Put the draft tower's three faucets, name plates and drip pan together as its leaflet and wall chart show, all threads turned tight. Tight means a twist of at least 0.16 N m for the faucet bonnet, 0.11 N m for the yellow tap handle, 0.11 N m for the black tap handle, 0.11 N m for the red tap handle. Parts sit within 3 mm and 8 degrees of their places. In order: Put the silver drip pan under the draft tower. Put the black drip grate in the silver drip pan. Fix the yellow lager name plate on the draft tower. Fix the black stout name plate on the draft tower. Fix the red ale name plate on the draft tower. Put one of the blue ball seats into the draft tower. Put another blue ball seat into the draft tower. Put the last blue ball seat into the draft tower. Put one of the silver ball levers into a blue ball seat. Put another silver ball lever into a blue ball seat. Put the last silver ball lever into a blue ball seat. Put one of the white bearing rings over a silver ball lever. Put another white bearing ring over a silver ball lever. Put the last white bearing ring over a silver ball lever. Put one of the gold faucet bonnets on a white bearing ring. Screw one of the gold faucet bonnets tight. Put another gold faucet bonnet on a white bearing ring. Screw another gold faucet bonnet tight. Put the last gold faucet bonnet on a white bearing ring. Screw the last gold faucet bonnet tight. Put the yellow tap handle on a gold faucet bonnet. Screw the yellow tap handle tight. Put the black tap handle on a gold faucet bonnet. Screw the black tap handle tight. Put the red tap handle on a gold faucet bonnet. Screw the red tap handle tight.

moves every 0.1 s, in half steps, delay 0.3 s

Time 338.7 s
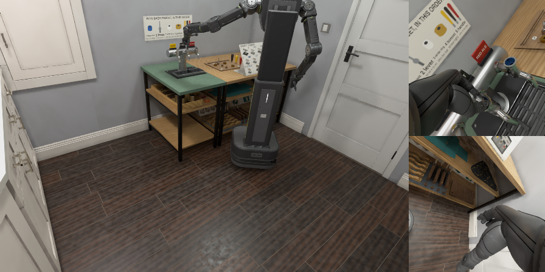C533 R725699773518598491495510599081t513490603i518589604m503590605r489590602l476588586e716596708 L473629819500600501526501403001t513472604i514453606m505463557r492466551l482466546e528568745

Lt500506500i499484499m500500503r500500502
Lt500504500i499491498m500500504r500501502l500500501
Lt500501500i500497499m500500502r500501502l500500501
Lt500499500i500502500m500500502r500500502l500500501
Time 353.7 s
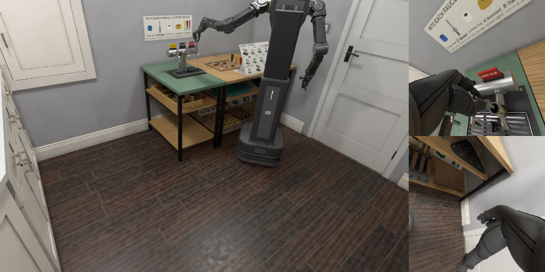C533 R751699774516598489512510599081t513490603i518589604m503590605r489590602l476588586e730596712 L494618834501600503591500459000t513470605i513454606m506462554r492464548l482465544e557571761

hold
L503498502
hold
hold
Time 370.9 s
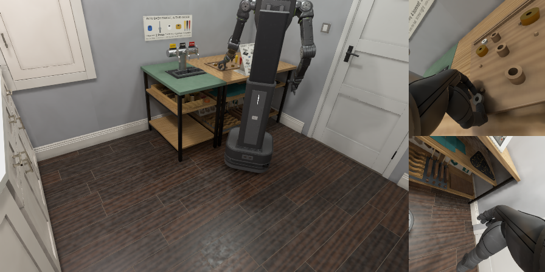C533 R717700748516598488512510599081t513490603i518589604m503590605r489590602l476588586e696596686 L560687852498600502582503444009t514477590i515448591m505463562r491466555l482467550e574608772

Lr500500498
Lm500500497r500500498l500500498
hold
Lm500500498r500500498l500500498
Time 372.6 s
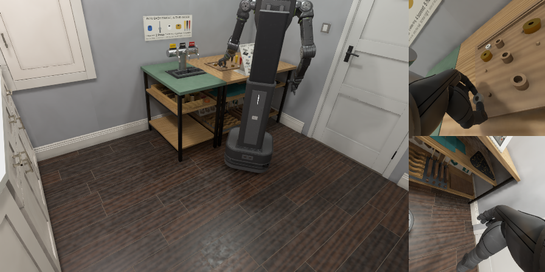C533 R717700748516598488512510599081t513490603i518589604m503590605r489590602l476588586e696596686 L560681852498600502583503444008t515476591i515448592m505462553r492465547l482465543e573609768

L483482486500502500500t500495498i501506498
L461466472500506500500t500496498i501505498e458494459
L435444456500508500500t500497498e434488436
L420432447500508500500i501504498m500500501r500500501e420480425
L411422438500508500500m500500502l501500501
L406418435500508500500t500498499
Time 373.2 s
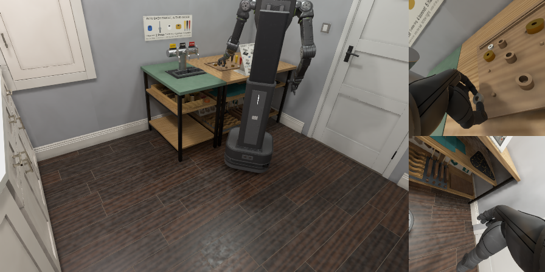C533 R717700748516598488512510599081t513490603i518589604m503590605r489590602l476588586e696596686 L557679851498600502582503443008t515476591i515448592m505462553r491464547l482465543e570609765

L403416436500508500500m500501502r500500501l500501502
L401416436500508500500i500504499r500501501
L401418436498510499500r500501501
L399418435497510501500m500500501r500500501
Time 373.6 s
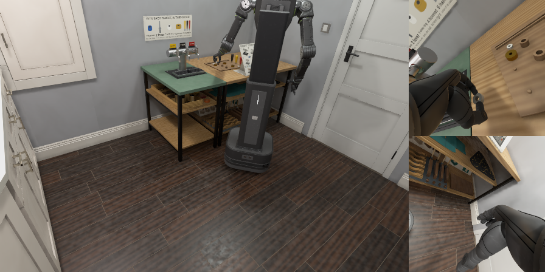C533 R717699748516598489512510599081t513490603i518589604m503590605r490590602l476588586e696596686 L541665839498600502579503438008t515476590i515447592m505462555r491464548l482465544e553603749

L400418438499510502500r500500501
L398418440499510502500
L399418443500510500500t500499499m500500501l501500501e436410440
L397418441500510500500e444408443
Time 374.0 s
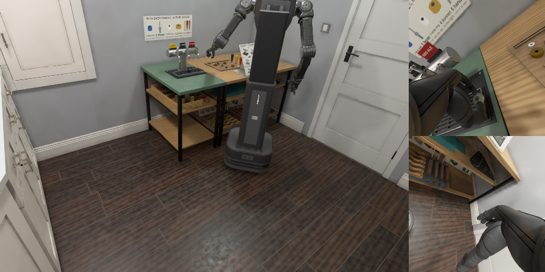C533 R717699748516598489512510599081t513490603i518589604m503590605r489590602l476588586e696596686 L526653830498600502576503435008t515476590i515447592m505463556r491465550l481466545e543595739

L395420445499512502500e467428448
L394422447499512502500e491456454
L391424447499514502500e505480465
L389426451499514502500e507492478
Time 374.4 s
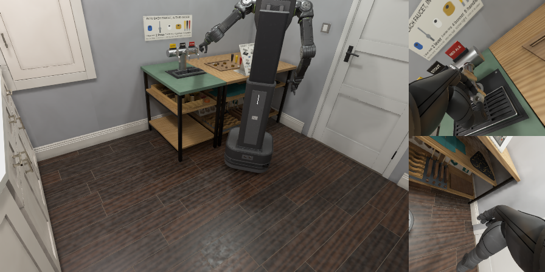C533 R717699748516598489512510599081t513490603i518589604m503590605r489590602l476588586e696596686 L509639819498600502572502430008t515476590i515447592m505463557r491465550l482466546e532580728

L384430454499518502500e502502497
L380436461499520502500e495508518
L375446472499518502500e485512542
L373456483499516502500e471498557
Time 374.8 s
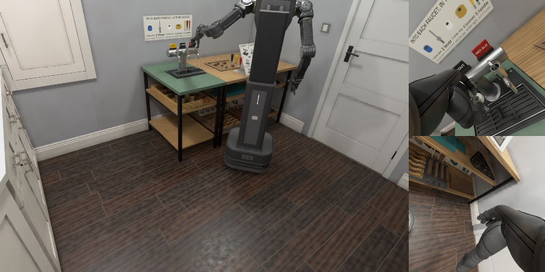C533 R717699748516598489512510599081t513490603i518589604m503590605r489590602l476588586e696596686 L490626810498600502566502425008t515476590i515447592m505463557r491465550l482466546e531574722

L381468490499512502500
L392478495499510502500
L418498498501510503500
L446518499501510503500
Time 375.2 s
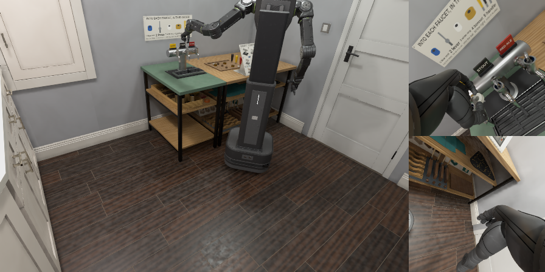C533 R716699748516598489512510599081t513490603i518589604m503590605r490590602l476588586e696596686 L469616805499600501557502418008t515476590i515447592m505463557r491465550l482466546e529575727

L472532499
L491536499
L500526500
hold
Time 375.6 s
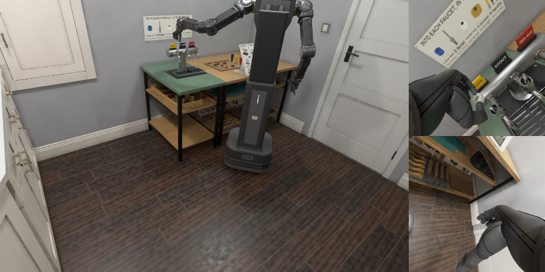C533 R716699748516598489512510599081t513490603i518589604m503590605r489590602l476588586e696596686 L453615804499600502552502415008t515476590i515447592m505463557r491465550l482466546e523571736

hold
hold
hold
hold
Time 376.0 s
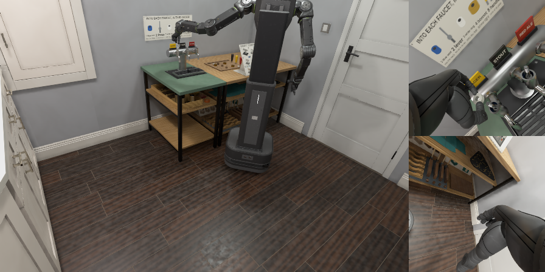C533 R717699748516598489512510599081t513490603i518589604m503590605r489590602l476588586e696596686 L452620804498600502551503414008t515476590i515447592m505463557r491465550l482466546e523573739

hold
hold
L506498502
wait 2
L502498501
hold
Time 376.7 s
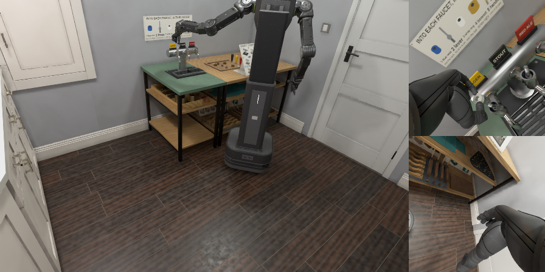C533 R716699748516598489512510599081t513490603i518589604m503590605r489590602l476588586e696596686 L452620804498600502551503414008t515476590i515447592m505463557r491465550l482466546e523573739

hold
L503512499
L504524498
L504526498
L503520499
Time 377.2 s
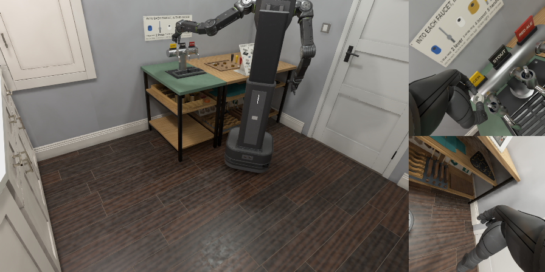C533 R716699748516598489512510599081t513490603i518589604m503590605r489590602l476588586e696596686 L452620804498600502551502414008t515476590i515447592m505463557r491465550l482466546e523573739

L502514501
L502510501
L502506501
L502504501
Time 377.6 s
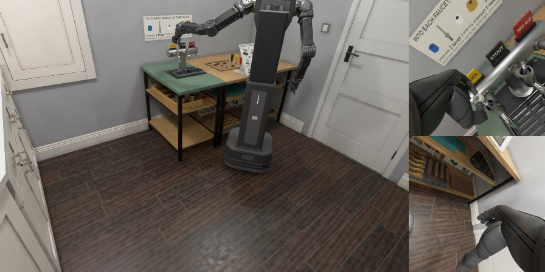C533 R716699748516598489512510599081t513490603i518589604m503590605r489590602l476588586e696596686 L452624803498600502551503414008t515476590i515447592m505463557r491465550l482466546e523574739

L503504499
L503504499
hold
hold
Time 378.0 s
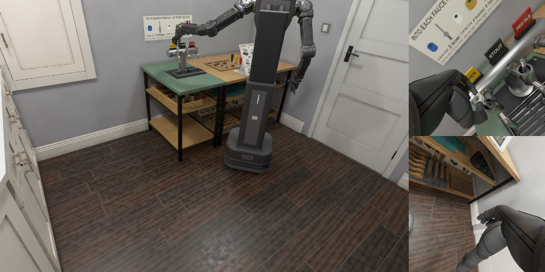C533 R716699748516598489512510599081t513490603i518589604m503590605r489590602l476588586e696596686 L452626803498600502551502414008t515476590i515447592m505463557r491465550l482466546e524575740

hold
L502508501
L502518501
L502526501501500498500
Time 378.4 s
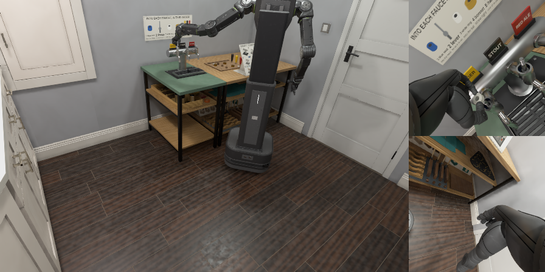C533 R716699748516598489512510599081t513490603i518589604m503590605r489590602l476588586e696596686 L452626803498600502551503414008t515476590i515447592m505463557r491465550l482466546e524575740

L502528501
L502526501
L502520501
L503514499
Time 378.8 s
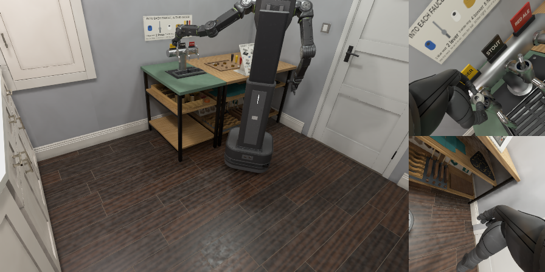C533 R716699748516598489512510599081t513490603i518589604m503590605r489590602l476588586e696596686 L452630803499600502551502414008t515476590i515447592m505463557r491465550l482466546e524576741

L503510499
hold
hold
hold
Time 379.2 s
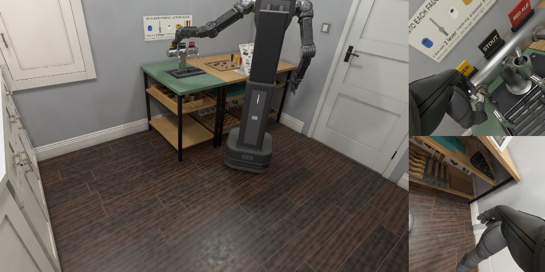C533 R716699748516598489512510599081t513490603i518589604m503590605r489590602l476588586e696596686 L452633803499600502551503414008t515476590i515447592m505463557r491465550l482466546e524577743

L502498501
L502496501
L501498503
L501500503
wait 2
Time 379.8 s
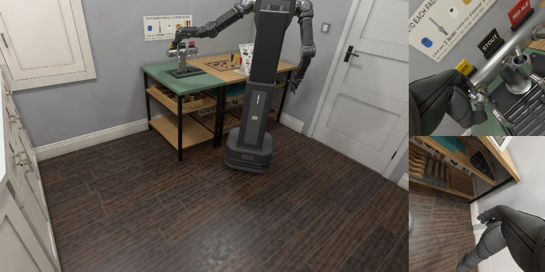C533 R716699748516598489512510599081t513490603i518589604m503590605r489590602l476588586e696596686 L452634803499600502551503414008t515476590i515447592m505463557r491465550l482466546e524577743

hold
hold
hold
hold
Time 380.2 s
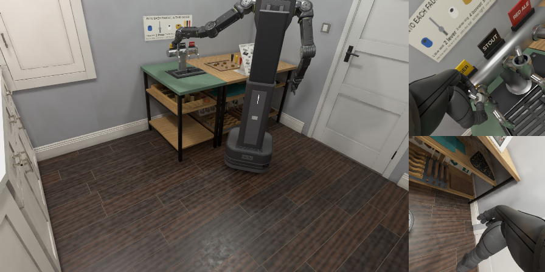C533 R717699748516598489512510599081t513490603i518589604m503590605r490590602l476588586e696596686 L452634804499600502551503414008t515476590i515448592m505463557r491465550l482466546e524577744

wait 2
Lt499499500i500503499
Lt500499500i500501500
Lt500501500i500499500
Lt500502500i500498500
Lt500502500i500498500
Lt500503500i500497500
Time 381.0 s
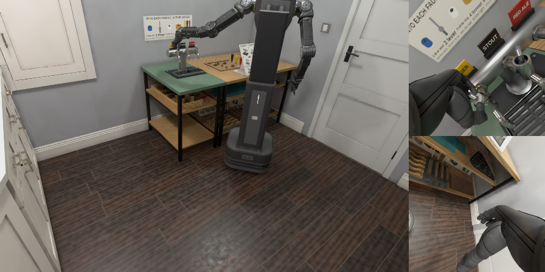C533 R716699748516598489512510599081t513490603i518589604m503590605r489590602l476588586e696596686 L452634804499600502551503414009t514477591i515447592m505463557r491465550l482466546e524577744

Lt499507500i499492500m500500501r500500501l500500501
Lt499508501i499492500m500500503r500500502l500501502
Lt499507500i499495500m500500504r500500502
L503498499t500501500i500499500l501501502
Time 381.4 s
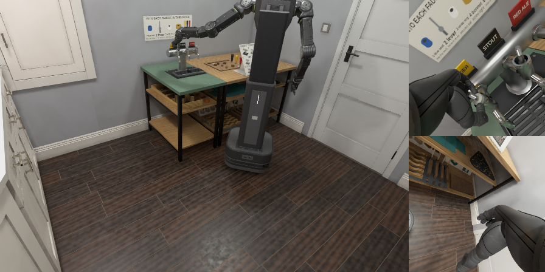C533 R716699748516598489512510599081t513490603i518589604m503590605r489590602l476588586e696596686 L452634804499600502551503414012t514479591i515445592m505463557r491465550l482466546e524577744

Lt500497500m500500502r500500502l500500501
Lt500496500l500500502
L502496501m500500501
L502484501r500500501
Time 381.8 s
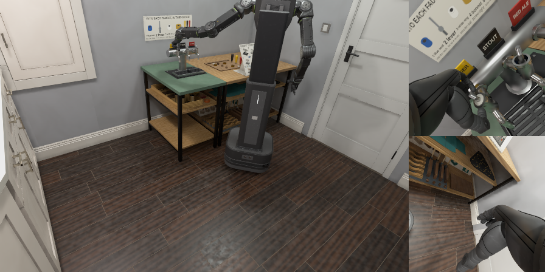C533 R716699748516598489512510599081t513490603i518589604m503590605r489590602l476588586e696596686 L452634804499600502551502414022t513486591i514438592m505463561r491465553l482467548e524577744

L502468501
L503452499r500501501
L503444499
L503446499
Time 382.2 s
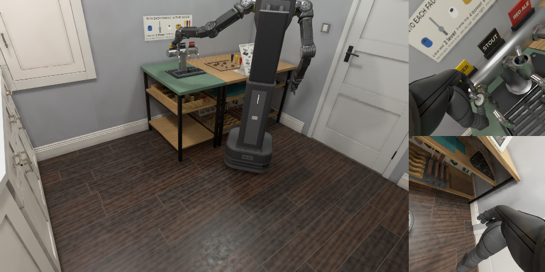C533 R716699748516598489512510599081t513490603i518589604m503590605r489590602l476588586e696596686 L451633804499600502551502414019t513482591i514438592m505463562r491465554l482467550e524577744

L502454501
L503470502
hold
hold
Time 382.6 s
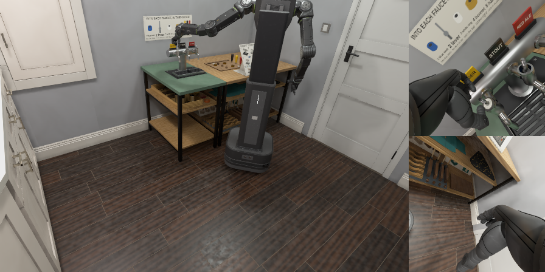C533 R717699748516598489512510599081t513490603i518589604m503590605r490590602l476588586e696596686 L452625803499600502551503414019t513482591i514438592m505463562r491466555l482467550e523574740

hold
L502498501
L505494503500508500500
L512492510500518500500
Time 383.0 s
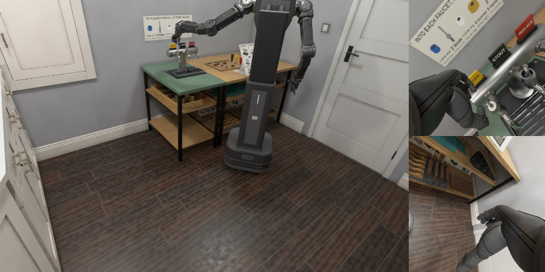C533 R716699748516598489512510599081t513490603i518589604m503590605r489590602l476588586e696596686 L452621804499600502551503414019t513482591i514438592m505463562r491466555l482467550e523573739

L527488524500530500500
L542486541500540500500
L563484564500544500500
L579482581500544500500
L593482593500542500500e494498520
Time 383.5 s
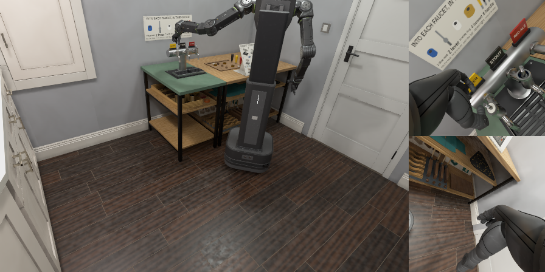C533 R716699748516598489512510599081t513490603i518589604m503590605r489590602l476588586e696596686 L453621805499600502543502410019t513482591i514438592m505463562r491466555l482467550e522573740

L598480599501538498500
L602482601501534498500
L602482601501530498500
L602482601501528498500
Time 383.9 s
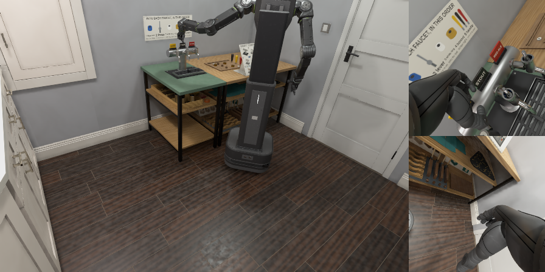C533 R716699748516598489512510599081t513490603i518589604m503590605r489590602l476588586e696596686 L465618817499600502520502402019t513482591i514438592m505463562r491466555l482467550e522573743

L602482601501526498500
L602482601501524498500
L602482601500522500500
L602482601500520500500
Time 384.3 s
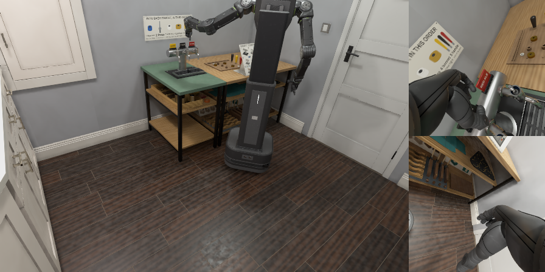C533 R717699748516598489512510599081t513490603i518589604m503590605r489590602l476588586e696596686 L481615834500600502501502400019t513482591i514438592m505463562r491466555l482467550e521573749

L600482600501520498500e492476571
L600482600503520499500
L602482601503520499500
L603482599503518499500
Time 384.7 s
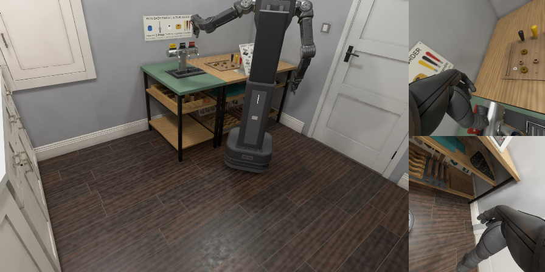C533 R716699748516598488512510599081t513490603i518589604m503590605r489590602l476588586e696596686 L498613851500600502487502401019t513482591i514438592m505463562r491466555l482467550e519571759

L600482600501520498500
L597484597501522498500
L592482594503526499500
L585484585503526499500
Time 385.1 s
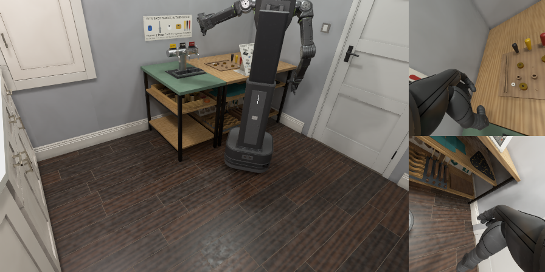C533 R717699748516598488512510599081t513490603i518589604m503590605r489590602l476588586e696596686 L517610871500600502475502403019t513482591i514438592m505463562r491466555l482467550e520566777

L579484577503526499500
L568486565503522499500
L556486553502518501500
L536490533
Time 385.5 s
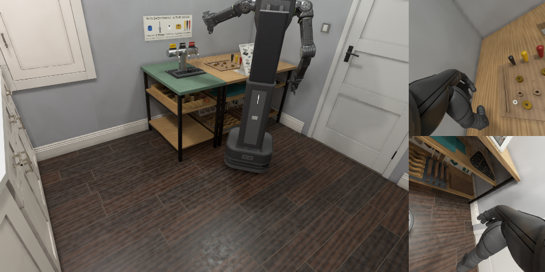C533 R717699748516598488512510599081t513490603i518589604m503590605r489590602l476588586e696596686 L530608884501600502462502407019t513482591i514438592m505463562r491466555l482467550e526567789

L519494515
hold
hold
hold
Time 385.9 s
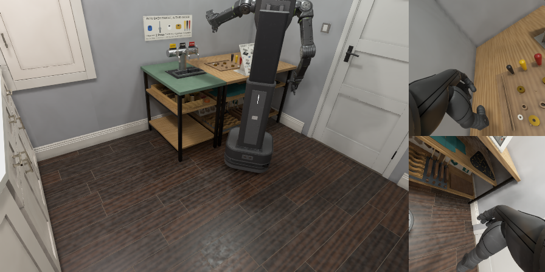C533 R717699748516598488512510599081t513490603i518589604m503590605r489590602l476588586e696596686 L539607894501600502452502412019t513482591i514438592m505463562r491466555l482467550e534568801

hold
hold
L500496496
L502496494
